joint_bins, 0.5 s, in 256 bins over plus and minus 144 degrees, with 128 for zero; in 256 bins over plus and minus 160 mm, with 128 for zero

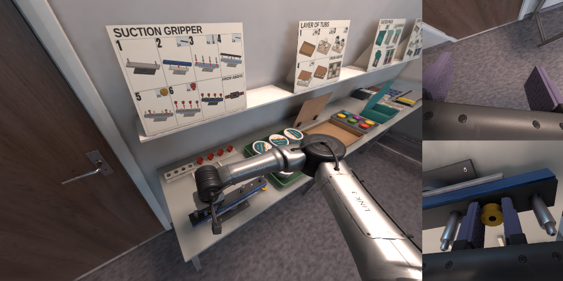R joints 90 36 -101 116 -95 80 -100, 446 -118 100, 0 0 -100, -1 100 0, 25. L joints 66 122 -40 137 -72 64 0, 294 457 370, 62 -4 -79, -34 -91 -22, 94. Torso joints 330. Base. Head -24 42. Camera 237 -34 636, 68 -30 -67, -41 -91 0

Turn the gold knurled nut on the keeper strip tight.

127 128 130 128 127 129 184 0 128 128 128 128 128 128 128 255 128 128 128 128 128 128
